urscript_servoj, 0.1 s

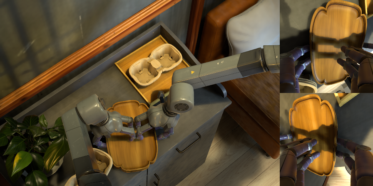R joints 86 27 -117 79 -81 38 -14, 653 44 832, 20 36 -91, -44 -80 -41, 58, tips 22 -37 176, 22 40 176, -22 39 176, -22 -31 175. L joints 82 29 -113 50 -61 68 -106, 710 142 833, -13 -24 -96, -47 -84 27, 90, tips 22 53 176, 22 -56 176, -22 -57 176, -22 45 176. Torso joints 692. Camera 136 494 2431, 37 -29 -88, -62 -78 0
servoj([1.5097, 0.4715, -2.0385, 1.3716, -1.4173, 0.6586, -0.2360]) # right
rq_move(158) # right
set_thumb([0.022, -0.037, 0.176]) # right
set_index([0.022, 0.040, 0.176]) # right
set_middle([-0.022, 0.039, 0.176]) # right
set_ring([-0.022, -0.031, 0.175]) # right
servoj([1.4251, 0.4982, -1.9666, 0.8768, -1.0649, 1.1895, -1.8416]) # left
rq_move(103) # left
set_thumb([0.022, 0.053, 0.176]) # left
set_index([0.022, -0.056, 0.176]) # left
set_middle([-0.022, -0.057, 0.176]) # left
set_ring([-0.022, 0.045, 0.176]) # left
set_torso([0.692])

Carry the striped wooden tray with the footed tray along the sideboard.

servoj([1.5133, 0.4656, -2.0289, 1.3674, -1.4116, 0.6616, -0.2401]) # right
rq_move(180) # right
set_thumb([0.022, -0.036, 0.176]) # right
set_index([0.022, 0.038, 0.176]) # right
set_middle([-0.022, 0.038, 0.176]) # right
set_ring([-0.022, -0.039, 0.176]) # right
servoj([1.4323, 0.5116, -1.9609, 0.9104, -1.0615, 1.1873, -1.8191]) # left
rq_move(128) # left
set_index([0.022, -0.051, 0.176]) # left
set_middle([-0.022, -0.052, 0.176]) # left
set_ring([-0.022, 0.055, 0.176]) # left
